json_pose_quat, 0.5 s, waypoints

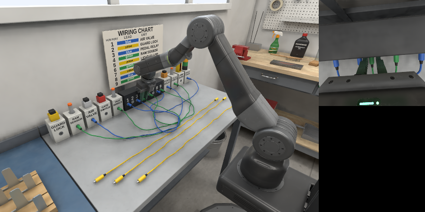R 734 1 48, 26 0 -97, 0 -100 0, 21. Base. Camera 16 627 556, 59 -63 -51, -72 -69 1
{"arm": {"position": [0.734, 0.001, 0.048], "rotation": [0.001, 0.991, 0.000, 0.132], "gripper": 0.021}, "base": [0.000, 0.000, 0.000]}

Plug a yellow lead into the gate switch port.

{"arm": {"position": [0.686, 0.047, 0.119], "rotation": [-0.010, 0.988, 0.076, 0.133]}}
